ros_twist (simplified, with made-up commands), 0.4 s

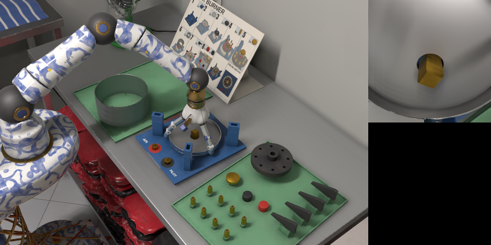R 570 -203 35, 0 1 -100, 4 100 1, 142, tips 0 -96 137, 85 50 136, -86 50 136. Base. Camera -126 -1110 1175, 42 59 -69, 81 -58 0

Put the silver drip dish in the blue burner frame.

twist: {linear: {x: 0.000, y: -0.002, z: -0.026}, angular: {x: 0.00, y: 0.00, z: 0.00}}
gripper: {position: 0.142}
thumb: {thumb_x: 0.000, thumb_y: -0.046, thumb_z: -0.015}
index: {index_x: 0.067, index_y: 0.036, index_z: -0.022}
middle: {middle_x: -0.068, middle_y: 0.037, middle_z: -0.022}
cmd_vel: {linear: {x: 0.000, y: 0.000}, angular: {z: 0.000}}
